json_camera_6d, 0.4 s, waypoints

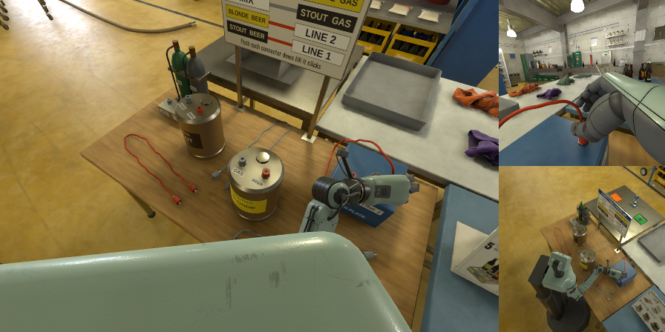R 430 42 686, 54 -6 84, 84 8 -54, 35, tips 20 29 148, 30 83 150, 8 83 149, -13 49 79. Base. Head 84 54. Camera 798, 0 -59 -81
{"arm": {"position": [0.430, 0.042, 0.686], "rotation": [0.036, -0.995, -0.093, 0.838, 0.081, -0.540], "gripper": 0.035, "thumb": [0.020, 0.029, 0.148], "index": [0.030, 0.083, 0.150], "middle": [0.008, 0.083, 0.149], "ring": [-0.013, 0.049, 0.079]}, "base": [0.000, 0.000, 0.000], "head": [1.466, 0.944]}

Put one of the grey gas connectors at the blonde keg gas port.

{"arm": {"position": [0.420, 0.044, 0.672], "rotation": [0.036, -0.995, -0.093, 0.838, 0.081, -0.540], "gripper": 0.033, "thumb": [0.019, 0.029, 0.149], "index": [0.030, 0.082, 0.150], "middle": [0.008, 0.083, 0.149], "ring": [-0.013, 0.048, 0.079]}, "base": [0.000, 0.000, 0.000], "head": [1.464, 0.943]}
